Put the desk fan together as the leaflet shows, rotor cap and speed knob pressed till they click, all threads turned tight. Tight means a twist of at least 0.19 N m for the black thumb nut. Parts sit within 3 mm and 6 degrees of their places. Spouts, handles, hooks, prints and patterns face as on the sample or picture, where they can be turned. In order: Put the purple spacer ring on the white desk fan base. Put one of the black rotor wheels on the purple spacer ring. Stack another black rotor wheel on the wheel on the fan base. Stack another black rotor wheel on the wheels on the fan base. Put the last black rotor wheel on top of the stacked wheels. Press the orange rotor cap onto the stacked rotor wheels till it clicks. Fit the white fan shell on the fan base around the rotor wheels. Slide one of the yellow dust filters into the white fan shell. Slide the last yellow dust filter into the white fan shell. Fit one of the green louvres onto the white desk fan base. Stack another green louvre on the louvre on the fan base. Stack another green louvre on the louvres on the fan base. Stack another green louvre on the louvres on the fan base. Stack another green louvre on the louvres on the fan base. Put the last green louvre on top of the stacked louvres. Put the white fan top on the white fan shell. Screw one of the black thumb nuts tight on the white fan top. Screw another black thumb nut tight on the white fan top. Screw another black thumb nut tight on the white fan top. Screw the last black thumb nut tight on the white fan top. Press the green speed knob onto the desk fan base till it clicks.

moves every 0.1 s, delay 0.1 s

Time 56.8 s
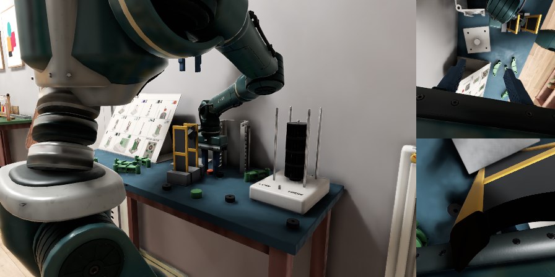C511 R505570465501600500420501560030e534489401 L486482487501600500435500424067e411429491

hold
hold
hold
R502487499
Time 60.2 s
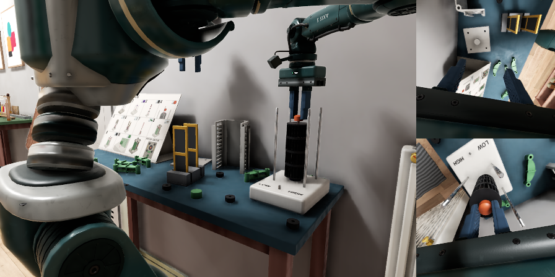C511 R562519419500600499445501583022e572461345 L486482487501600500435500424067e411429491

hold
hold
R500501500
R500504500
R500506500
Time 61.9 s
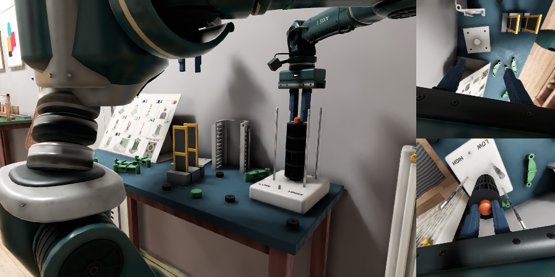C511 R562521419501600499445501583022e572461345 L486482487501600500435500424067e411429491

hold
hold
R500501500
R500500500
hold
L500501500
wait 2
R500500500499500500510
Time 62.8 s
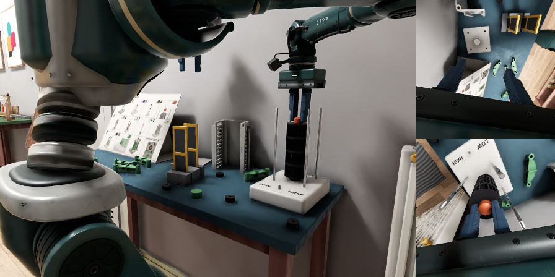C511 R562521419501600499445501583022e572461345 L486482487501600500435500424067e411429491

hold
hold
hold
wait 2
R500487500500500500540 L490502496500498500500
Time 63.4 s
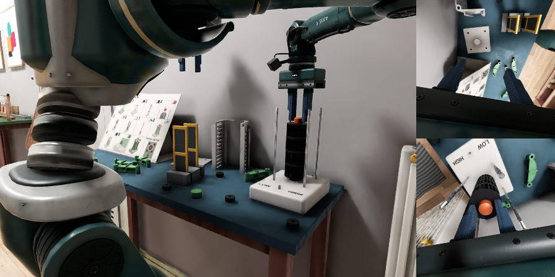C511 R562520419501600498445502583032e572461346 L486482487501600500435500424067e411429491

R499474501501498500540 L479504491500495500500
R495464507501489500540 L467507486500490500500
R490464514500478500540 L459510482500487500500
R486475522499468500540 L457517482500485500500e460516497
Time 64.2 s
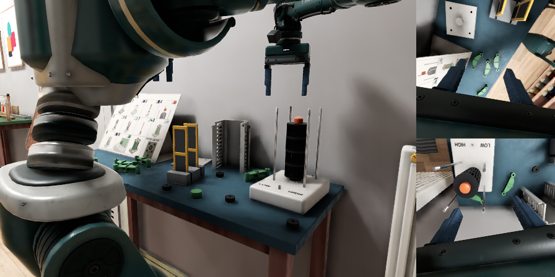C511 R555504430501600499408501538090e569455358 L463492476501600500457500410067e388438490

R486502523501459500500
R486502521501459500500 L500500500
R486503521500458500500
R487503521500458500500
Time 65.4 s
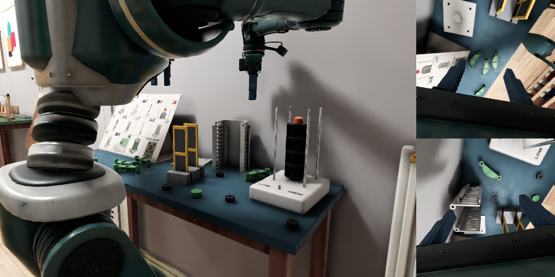C511 R537508458500600500488500401110e556458386 L462494476500600500459500409067e388439490

R485506523500459499500
R485508523500459500500
R485510524500459500500
R484514525501459500500
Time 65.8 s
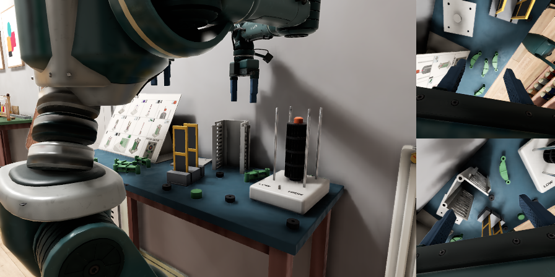C511 R531510468501600499547499412110e548460395 L462494476500600500459500409067e388439490

R484517525501461500500
R489518518500471500500
R494515510500482499500
R498508503501492499500
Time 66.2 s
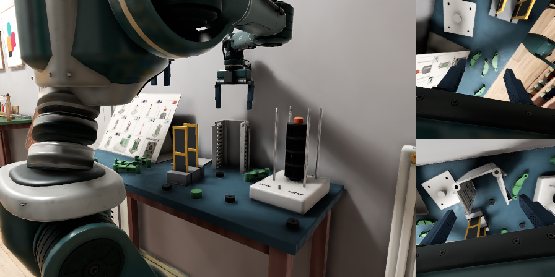C511 R525517477500600499586499449110e537463404 L462494476500600500459500409067e388439490

R499503500501497500500
hold
R500500500
hold
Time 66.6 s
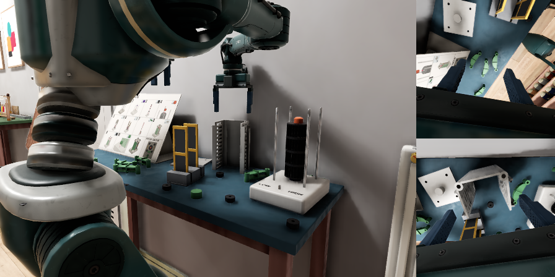C511 R524519478501600500590499456110e537464404 L462494476500600500459500409067e388439490

hold
L500501501
hold
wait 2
R500521500
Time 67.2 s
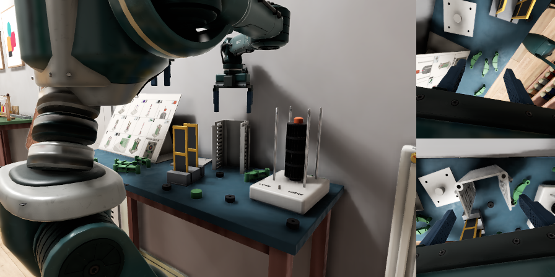C511 R524519478501600500590499455110e537464404 L462494476500600500459500409067e388439490

R499540500499501500500
R499542500
R499532500
R500517500
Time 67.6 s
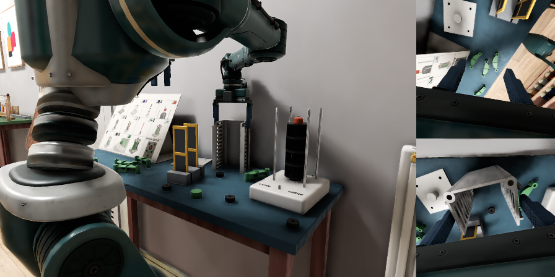C511 R524534478501600499589499455110e535471405 L462494476500600500459500409067e388439490

R500506500
hold
R500500500 L499500500
R500500500500500500483
hold
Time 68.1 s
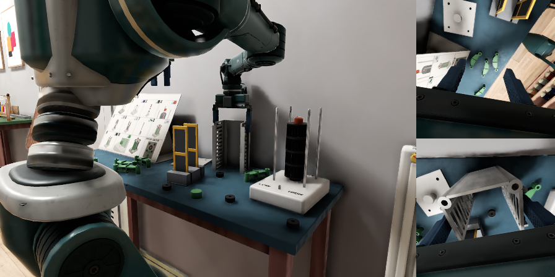C511 R524537478501600499589499455110e535473405 L461494476500600500459500409067e388440490

hold
hold
hold
R500500500500500500493
R500500500500500500504
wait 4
R500486499
R501471497
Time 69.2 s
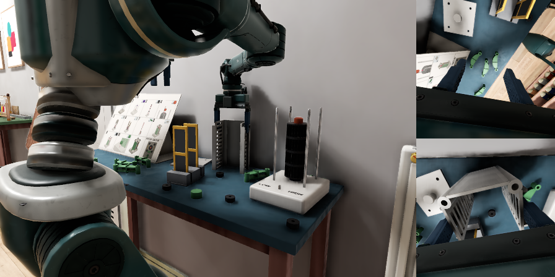C511 R524537478501600499589499455099e535473405 L461494476500600500459500409067e387440490

R501455490500501500500
R500445481500503500500
R501442470500504500500
R501447462500504500500
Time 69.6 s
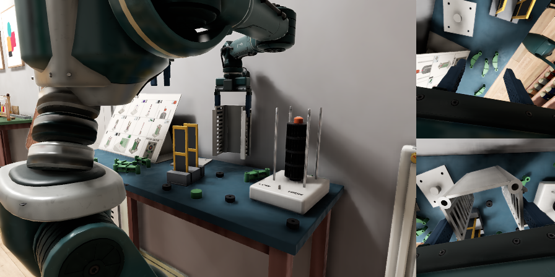C511 R524519474501600499588499453099e541464401 L461494476500600500459500409067e387440490

R502453455500504500500
R502457451500504500500
R506458450499504501500
R512458452499505501500e521473461
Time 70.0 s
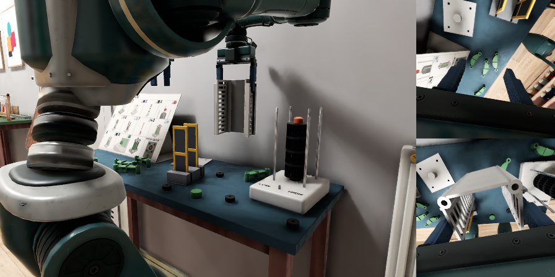C511 R525498456501600500585499448099e554454388 L461494476500600500459500409067e387440490

R520457456499505500500e517466457
R526456459500505500500e512462454
R533457465500505500500e507466457
R540458470499505500500e502468460
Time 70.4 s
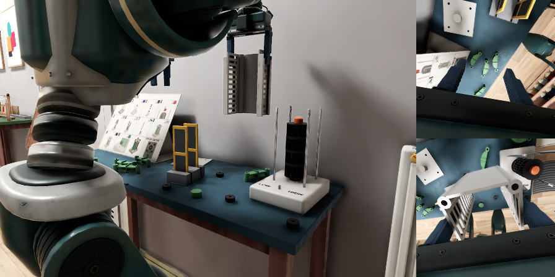C511 R533480437500600500581500442099e561441370 L461494476501600500459500409067e387440490

R546461475499504500500e498471465
R549467477500504500500e497477468
R547490479500504500500e501491472
R543512482500503499500e506505476
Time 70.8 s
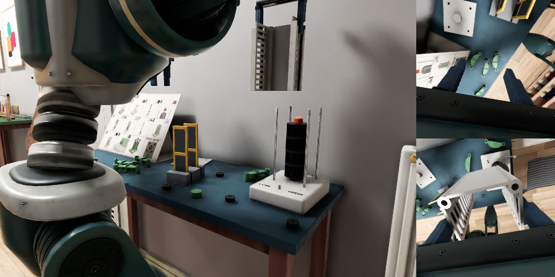C511 R552464426500600499577500437099e562429354 L461494476500600500459500409067e387439490

R527523489500502499500e508511485
R511521496e506510492
R501512499
hold
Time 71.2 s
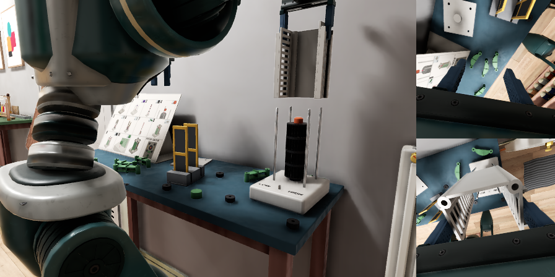C511 R564471420500600499575499434099e564432347 L462494476500600500459500409067e387439490

hold
hold
R500501501500501500500
R500503501
R499505500500501501500
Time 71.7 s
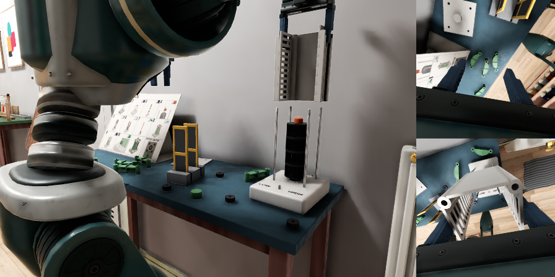C511 R564472420501600499575499434099e565433347 L461494476500600500459500409067e387439490

R499506500500501501500
R500506500
R500505500
R500505500
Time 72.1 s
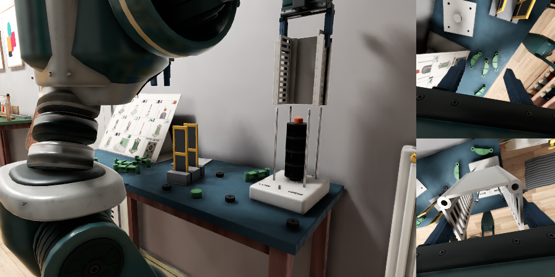C511 R564475420500600499574500433099e565434347 L461494476500600500459500409067e387439490

R500505500
R500505500
R500504500
R500502500
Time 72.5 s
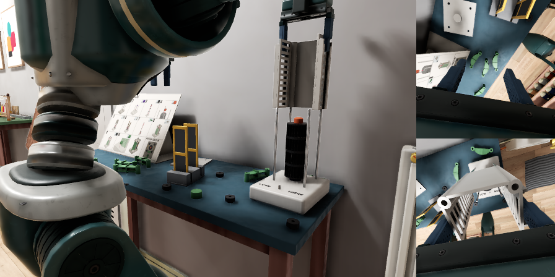C511 R563477420500600499574500433099e566435347 L461494476500600500459500409067e387439490

hold
hold
R500503500
R500512500
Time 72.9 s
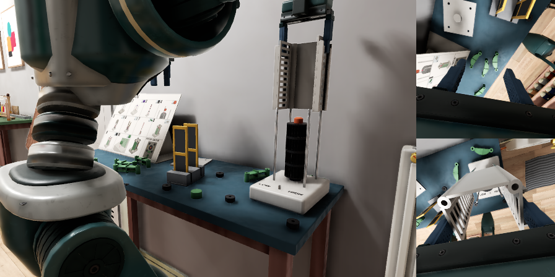C511 R564478420500600499574500433099e566435347 L461494476500600500459500409067e387439490

R500522500
R500530500
R500535500
R499537500
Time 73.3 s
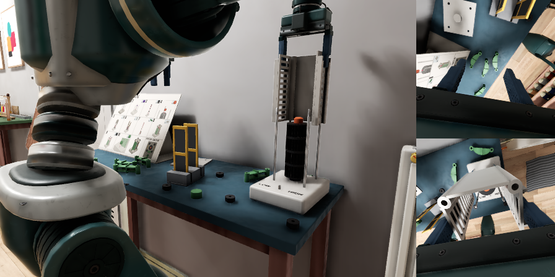C511 R563488420500600499574499433099e567439346 L461494476500600500459500409067e387439490

R499537500
R500537500
R500537500
R499537500
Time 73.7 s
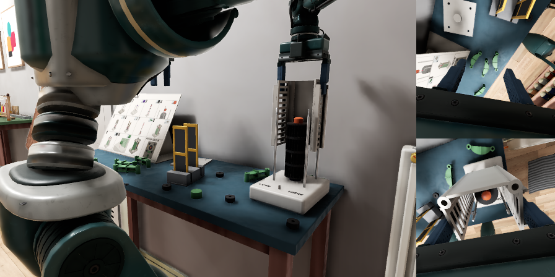C511 R563505420500600499574499433099e569446346 L461494476500600500459500409067e387439490

R499536500
R500536500
R500532500
R500523500
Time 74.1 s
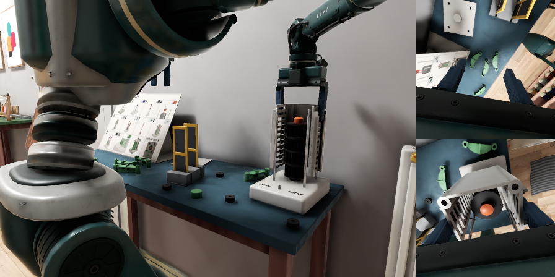C511 R563521420500600499575499433099e571453347 L461494476500600500459500409067e387439490

R500512500
R500504500 L500500500
hold
hold
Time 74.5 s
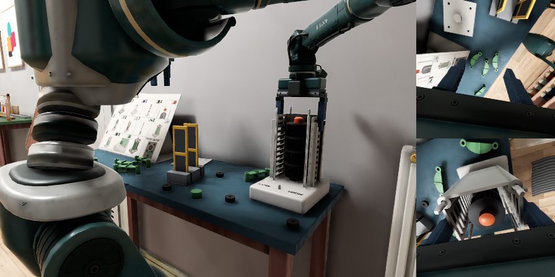C511 R563526420500600499575499433099e571456347 L461494476500600500459500409067e387439490

R500500500500500500510
R500500500500500499508
hold
R499500500500500500500
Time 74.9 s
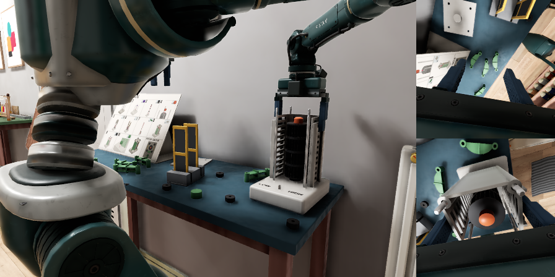C511 R563526420501600499574499433107e571456347 L461494476500600500459500409067e388439490

hold
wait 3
R500487500 L508493504
R500473500 L518485508
R498458501 L528478512
